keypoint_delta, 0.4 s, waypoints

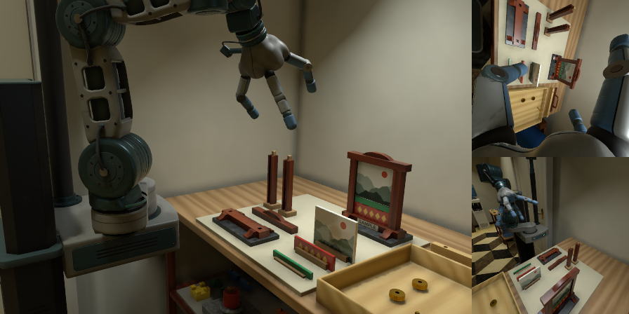R 104 71 898, 43 80 43, 90 -43 -8, 120, tips 0 -68 157, 124 0 138, 0 70 158, -124 0 138. Camera 482, 0 22 97, 100 -1 0

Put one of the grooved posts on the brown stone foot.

R539530582520491484444509548t500520500i500500500m500481500r500500500
